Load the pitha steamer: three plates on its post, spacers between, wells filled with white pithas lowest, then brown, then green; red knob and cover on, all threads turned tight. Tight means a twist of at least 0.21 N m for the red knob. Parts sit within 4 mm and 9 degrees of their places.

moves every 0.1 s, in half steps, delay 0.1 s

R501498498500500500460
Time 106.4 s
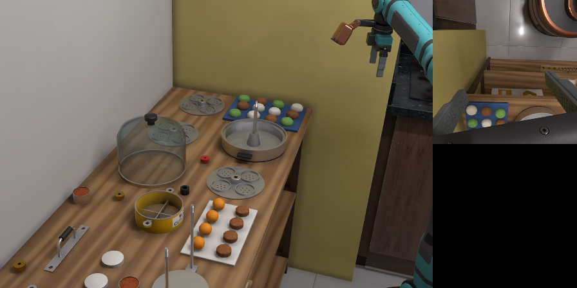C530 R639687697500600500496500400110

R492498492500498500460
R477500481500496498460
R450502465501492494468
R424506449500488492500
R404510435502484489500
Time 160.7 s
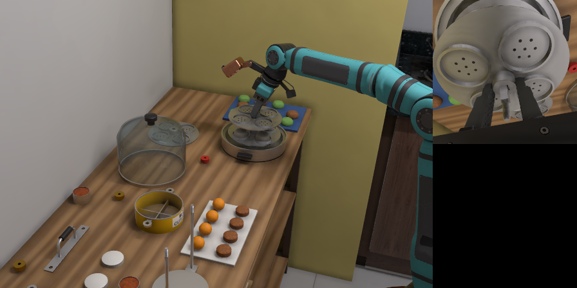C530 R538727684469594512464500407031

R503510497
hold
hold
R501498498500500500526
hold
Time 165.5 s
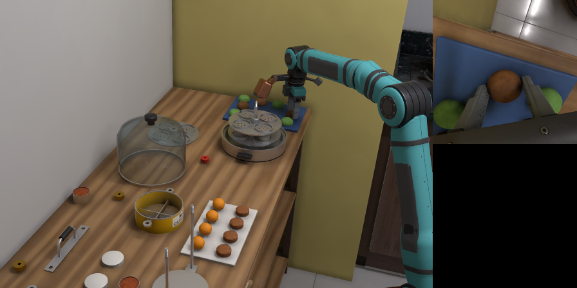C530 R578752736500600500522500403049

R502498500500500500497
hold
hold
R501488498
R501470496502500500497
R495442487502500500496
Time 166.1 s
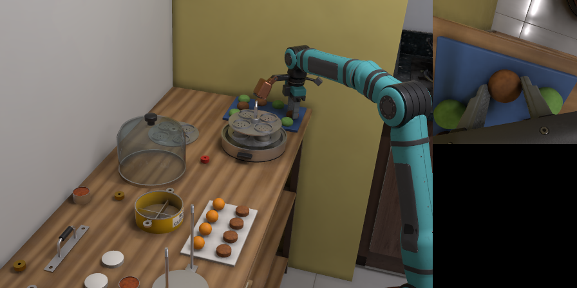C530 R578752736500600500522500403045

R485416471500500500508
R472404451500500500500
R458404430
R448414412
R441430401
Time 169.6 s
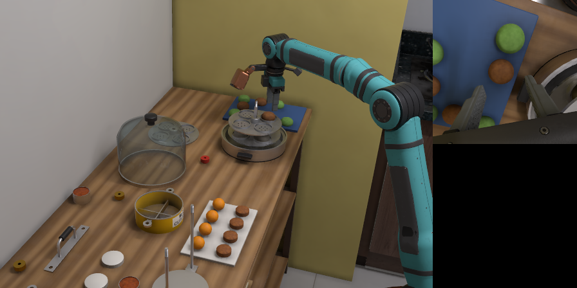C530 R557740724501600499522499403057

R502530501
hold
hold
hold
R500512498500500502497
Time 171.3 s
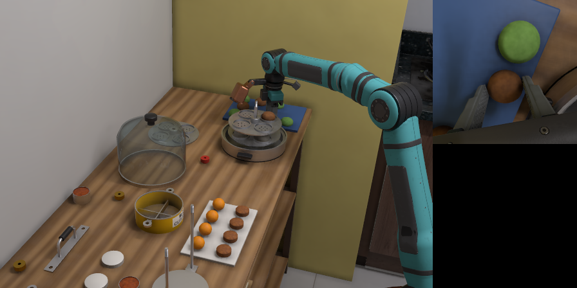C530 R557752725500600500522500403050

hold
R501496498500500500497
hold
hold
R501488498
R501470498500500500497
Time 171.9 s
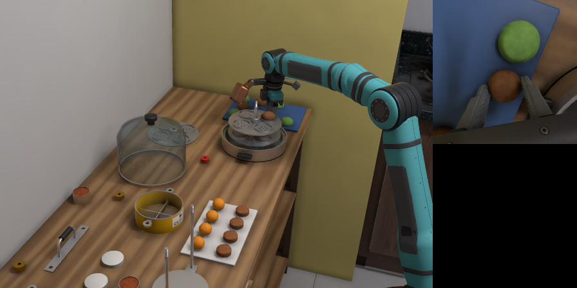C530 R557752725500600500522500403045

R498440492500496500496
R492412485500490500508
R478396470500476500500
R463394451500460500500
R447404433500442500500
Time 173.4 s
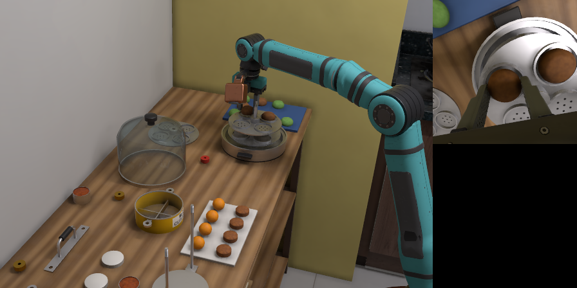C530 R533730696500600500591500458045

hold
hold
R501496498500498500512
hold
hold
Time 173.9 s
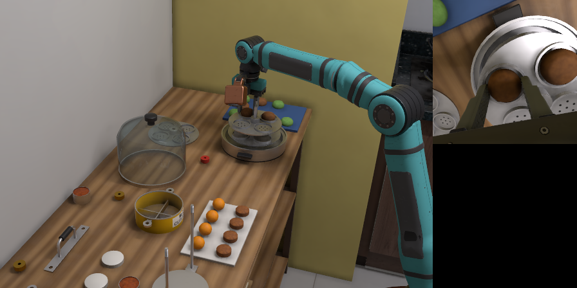C530 R532731696500600500591500458056

hold
R502494500
R505482505502502500500
R508470515504502499500
R515466546510504498500
R524470581513504495500
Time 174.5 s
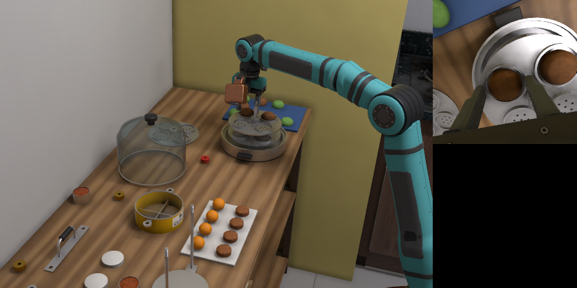C530 R533729697501600500591500458057

R534482613518506491500
R538492631522508488500
R542502638524508488500
R542508640524508488500
R542518640524508488500
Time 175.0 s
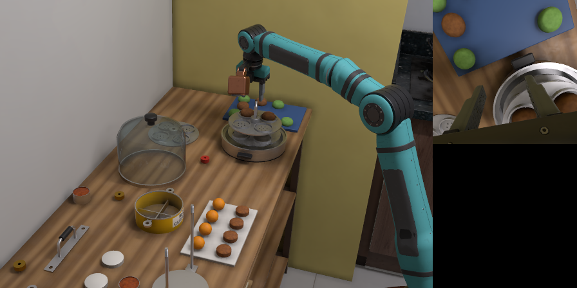C530 R538726719506599512589500454057

R542524638523508486500
R541532636523508486500
R540540630521508487500
R537552617520506489500
R531560600518506489500
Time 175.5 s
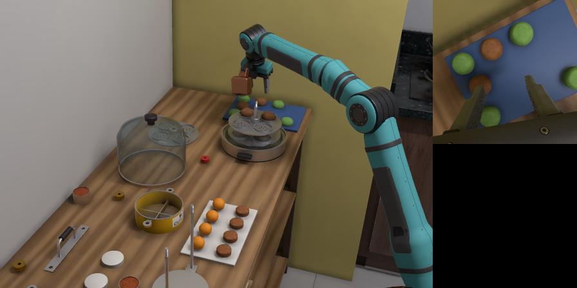C530 R546732748516595527586500449057

R523562570
R514556542509502496500
R509538518
hold
hold
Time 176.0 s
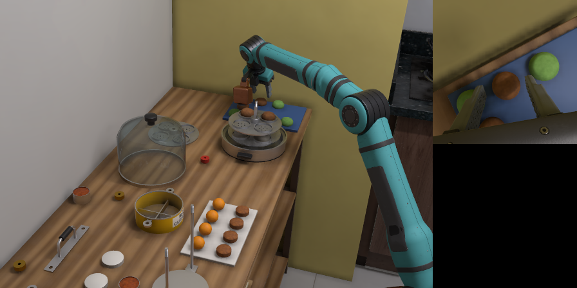C530 R550744762521592534585500447057

hold
hold
R502510500500500500497
R500524500500500500496
R500536500
R501536498
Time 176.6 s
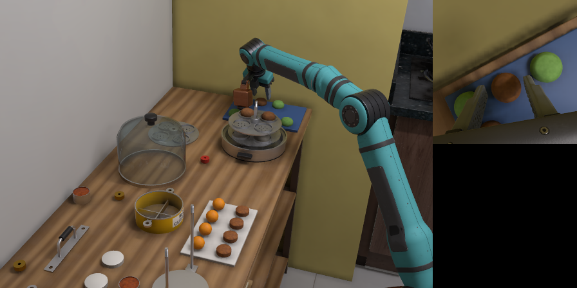C530 R550747763522591534585500447053

R503524495
hold
R501500498
hold
hold
R501496498500500500497
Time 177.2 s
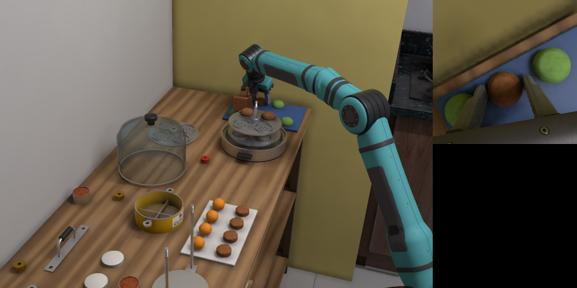C530 R550752763522591534585500447053

R501496498500500500496
hold
R502496500500500500497
hold
hold
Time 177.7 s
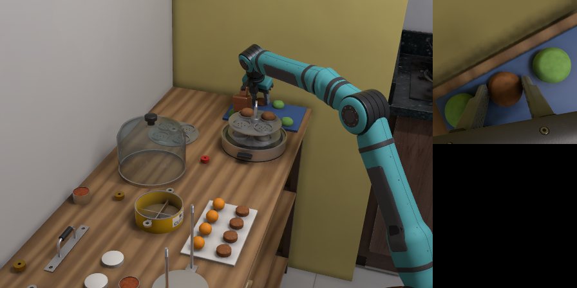C530 R550752763522591534585500447047

R501486498500500500497
R501468494
R498442484
R494414468
R488396449
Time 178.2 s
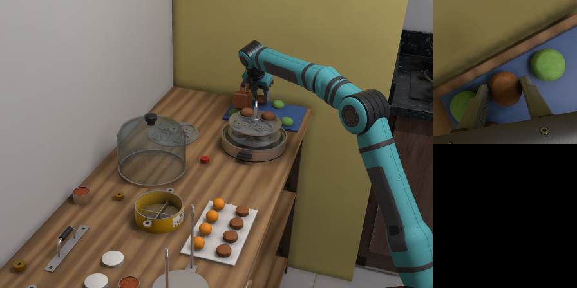C530 R550747762522591534585500447045

R483388432
R478390419
R476396409
R474404403
R472408396
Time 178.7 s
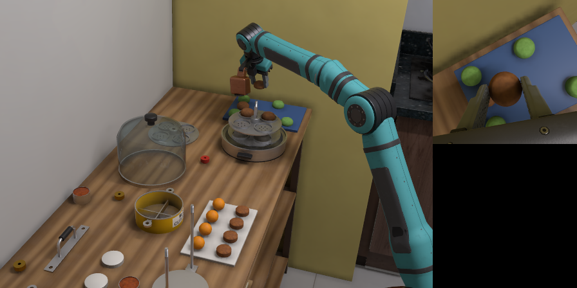C530 R546725747522591534585500447045

R471414392
R470420386
R470428384
R469436380
R468442376
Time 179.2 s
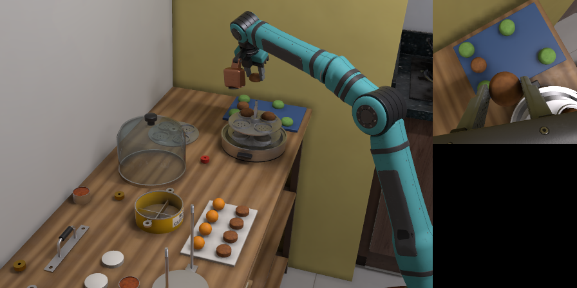C530 R540709724522591534585500447045

R467452374
R466466370
R466484368
R466508370
R468536378
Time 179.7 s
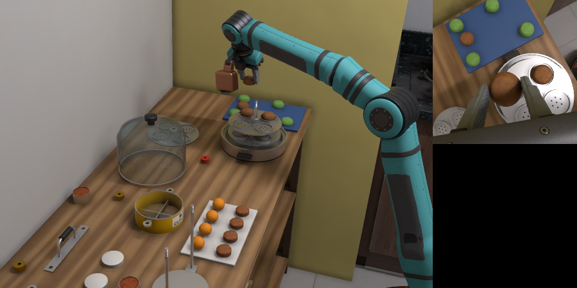C530 R533702698522591535585500447045

R472566396
R478592419
R486604444
R494604466
R497588480
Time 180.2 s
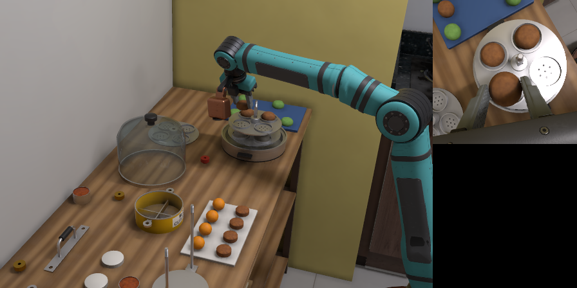C530 R528720679522591535585500447045

R500568490
R501544496
hold
R501506498500500502500
hold
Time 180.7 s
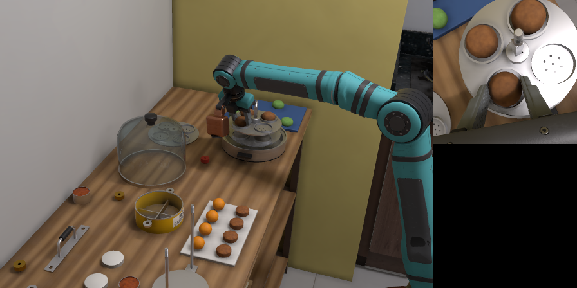C530 R527730678522591534585500447045

hold
hold
R502496500500500500512
hold
hold
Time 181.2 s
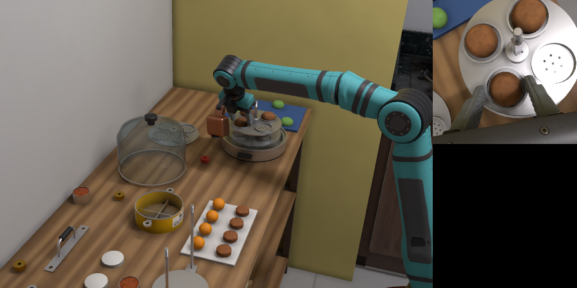C530 R527730678522591534585500447057

hold
R503492497
R503476497
R502454500
R501424506
R503400520499498502500
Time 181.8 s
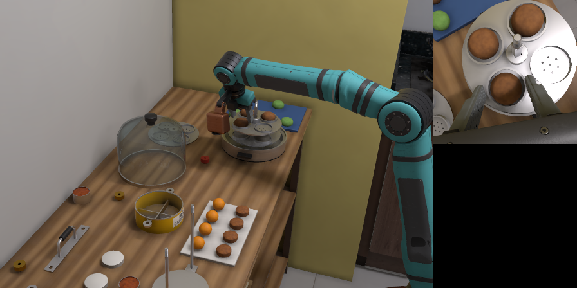C530 R528726678522591534585500447057

R505394546493498504500
R507402572489496507500
R508430601485496508500
R511456619484494510500
R513484629484494510500
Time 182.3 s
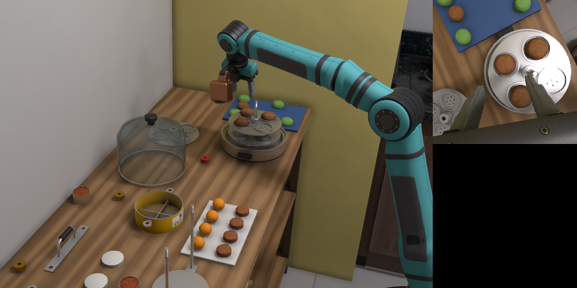C530 R528707691517594529586500449057

R514504633482494511500
R512522633484494510500
R511534629482494511500
R512546625484494510500
R513554620484494510500
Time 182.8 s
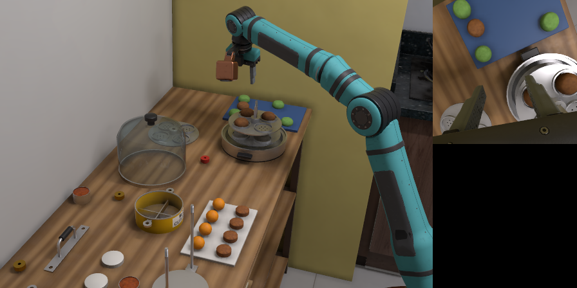C530 R529710718509598516588500453057

R512564616484494510500
R511572611485494508500
R511582604485494508500
R510590592487494507500
R508596574489496507500
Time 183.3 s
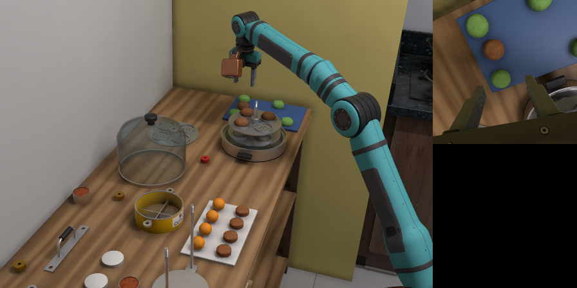C530 R531725742502600505590500457057

R507598556493498504500
R504586532
R503570514
R502540501
hold
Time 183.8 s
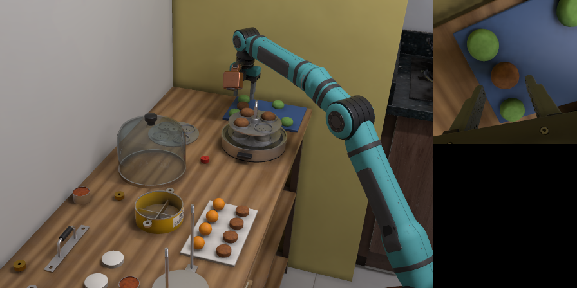C530 R532744752500600500591500458057

hold
R502498500
hold
hold
R501510498500500500497
R501524496500498500496
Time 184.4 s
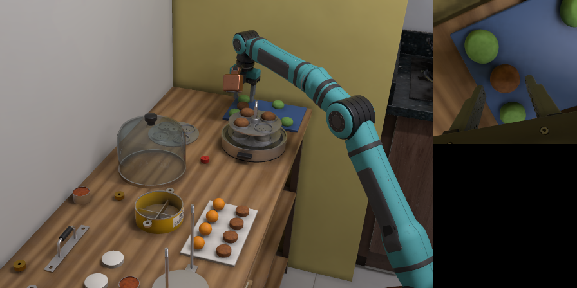C530 R532745752500600500591500458057

R501536496
R503536497
R503524497
hold
R501500498
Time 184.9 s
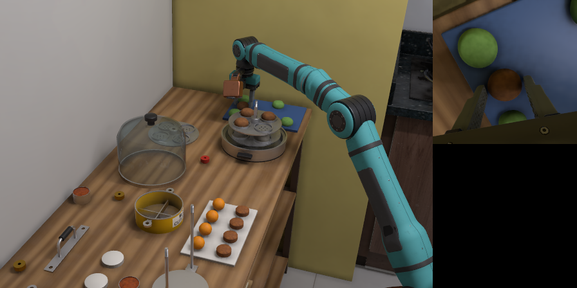C530 R532752752501600500591500459053

hold
hold
R502496500500502500497
R501496498500502500496
R501496498500500500497
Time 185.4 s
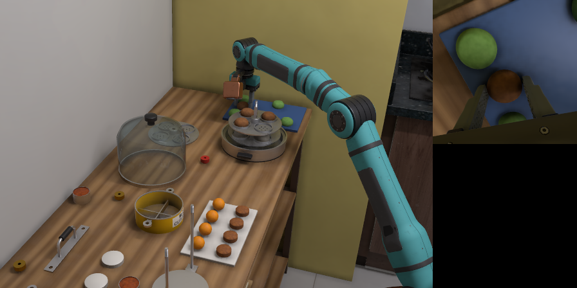C530 R532752752500600500591500458049

hold
R501496498500500502497
hold
R503486497
R503466495500500500500
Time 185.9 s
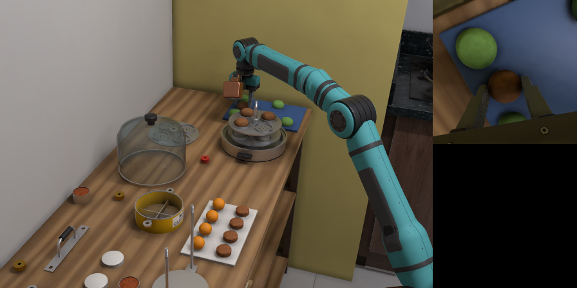C530 R532752752500600500591500458046

R504438483500500500497
R506410464500500500496
R511394437500500500508
R515390418
R517394401
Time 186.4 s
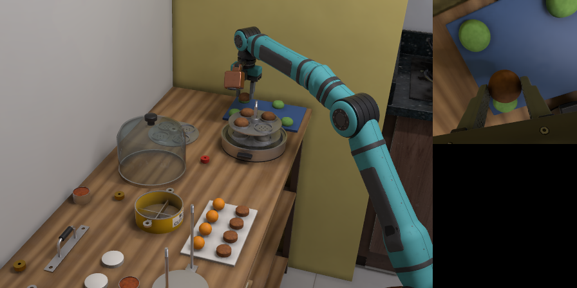C530 R533738746500600500591500458045

R517402391
R519410384
R520416380
R521424375
R520430372
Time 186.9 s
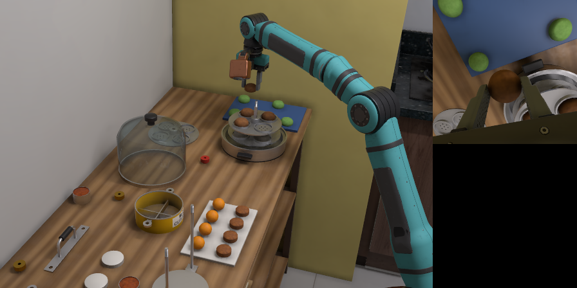C530 R537719723500600500591500458045

R521436367
R523442365
R524450362
R524462360
R524480362
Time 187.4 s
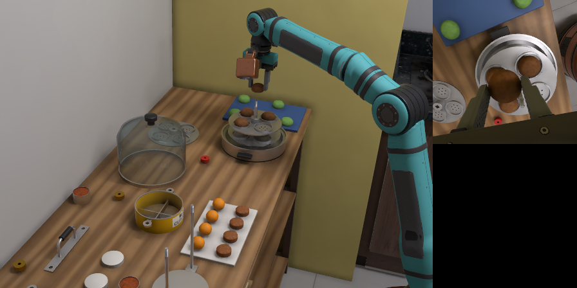C530 R541707696500600500591500458045

R523502367
R519536390
R513572425
R507598459
R504608483
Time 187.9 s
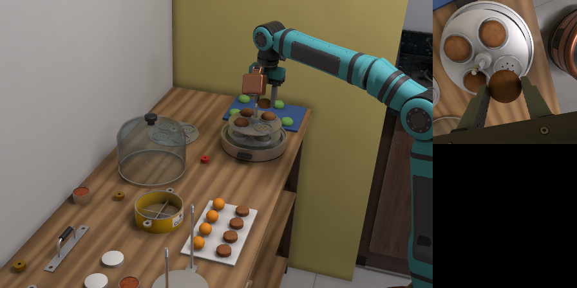C530 R545713673500600500591500458045

R504594493
R503572495
R503546497
hold
R501506498
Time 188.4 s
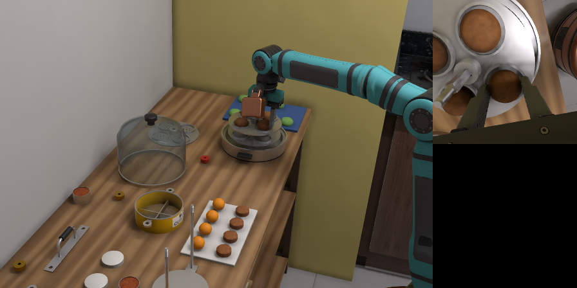C530 R545730672500600500591500458045

hold
hold
R501496498500500500512
hold
hold
hold
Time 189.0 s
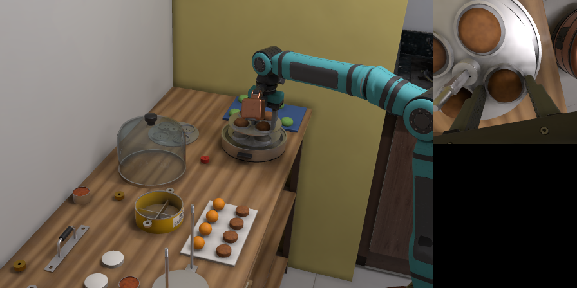C530 R545731672500600500591500458057

R499490496
R495478489
R482472469500502500500
R465472443500504500500
R448478414498508500500
R435486394498508500500
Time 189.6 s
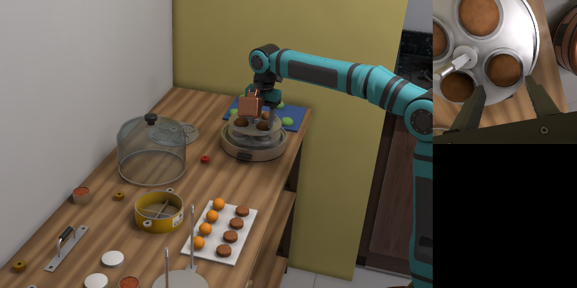C530 R542727666500600500590500457057

R428490384497510503500
R425494380497510503500
R425494378497510503500
R425496378497510503500
R425496378497510503500
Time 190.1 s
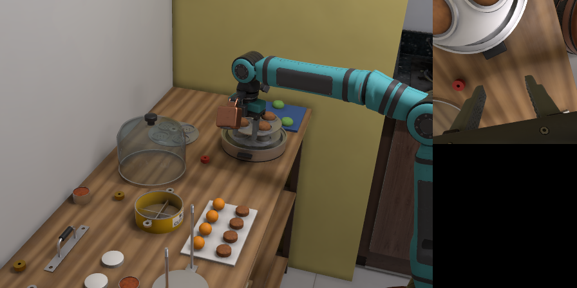C530 R527726642500600498587499450057

R425498378497510503500
R425498378497510503500
R425500378497510503500
R425500378495510505500
R425502378495510505500
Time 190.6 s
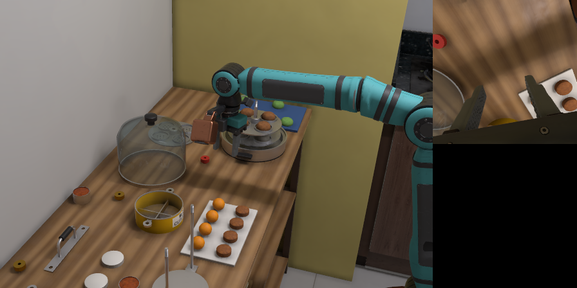C530 R510726615498600496583500444057

R423504379495510503500
R423504379497510503500
R423504379497510503500
R425504378497510503500
R425506380497510503500
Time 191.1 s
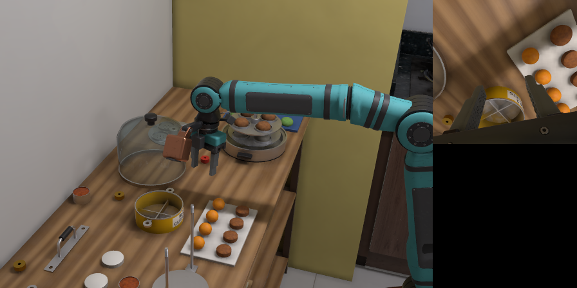C530 R494727590496600494578500438057

R424506381497508503500
R424508381497508505500
R425508378497510505500
R425508380497510505500
R425508380497510503500
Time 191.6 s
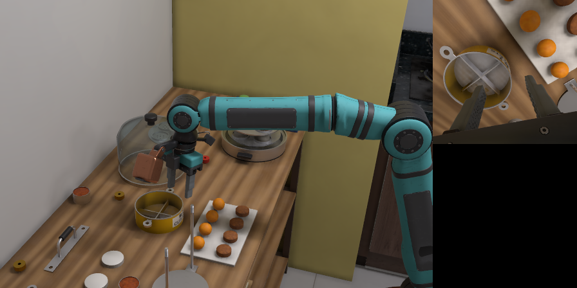C530 R480729567494600493574500433057

R424510381497510503500
R424512381497510503500
R426514382497510503500
R426514382497510505500
R426514382497510505500
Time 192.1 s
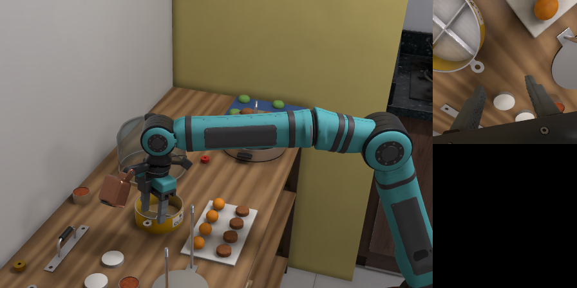C530 R464732542492599492569500428057

R426516382497510505500
R426518384497510503500
R426522384497510503500
R426524384497508503500
R426528384497508505500
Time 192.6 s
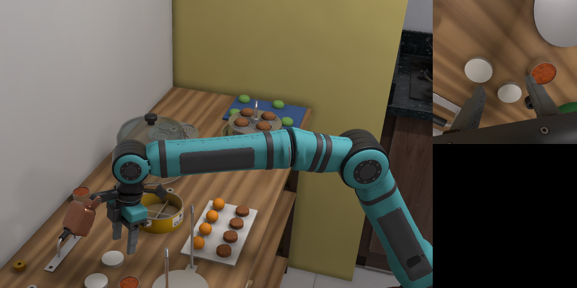C530 R449736517489599491563500423057

R430532391497508505500
R436538398497508503500
R447542418497508503500
R463544441
R479536466
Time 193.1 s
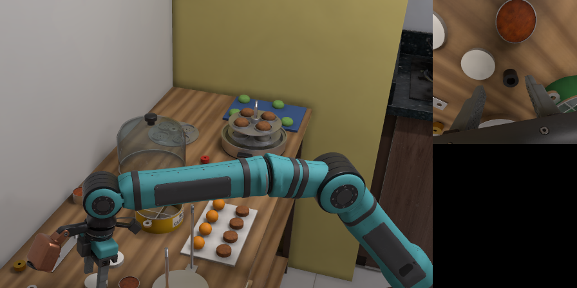C530 R436744496487599490559500419057

R492520485
hold
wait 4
R501496504
hold
hold
